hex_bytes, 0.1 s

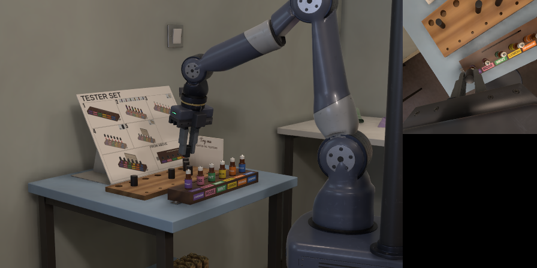R -39 298 1539, -13 98 16, 79 1 61, 20. Base. Camera 1240, 0 16 99, 100 0 0

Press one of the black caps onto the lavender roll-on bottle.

7E780884A7FE7FB7E1FFF800800800
